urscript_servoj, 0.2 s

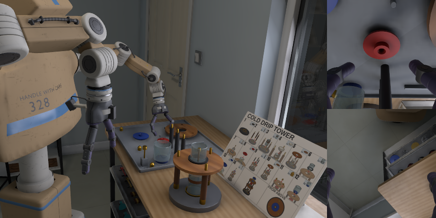R joints 125 23 -102 104 -84 31 80, 366 -183 320, 0 0 -100, 0 100 0, 126, tips 0 -74 146, 0 74 147. L joints 92 82 -128 69 -39 32 -49, 323 590 63, 28 -31 -91, 72 69 -1, 76, tips 0 47 146, 0 -46 147. Torso joints 572. Base. Camera 694 -810 687, -25 91 -33, 96 27 5
servoj([2.1835, 0.3930, -1.7866, 1.8123, -1.4630, 0.5437, 1.3887]) # right
rq_move(0) # right
set_thumb([0.000, -0.074, 0.146]) # right
set_index([0.000, 0.074, 0.147]) # right
servoj([1.6031, 1.4373, -2.2318, 1.2124, -0.6836, 0.5628, -0.8579]) # left
rq_move(102) # left
set_thumb([0.000, 0.047, 0.146]) # left
set_index([0.000, -0.046, 0.147]) # left
set_torso([0.572])
set_base([0.000, 0.000, 0.0000])

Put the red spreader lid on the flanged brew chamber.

servoj([1.5706, 1.4371, -2.2331, 1.2164, -0.6335, 0.5575, -0.8371]) # left
rq_move(101) # left
set_thumb([0.000, 0.046, 0.146]) # left
set_index([0.000, -0.045, 0.147]) # left
set_base([0.000, 0.000, -0.0004])
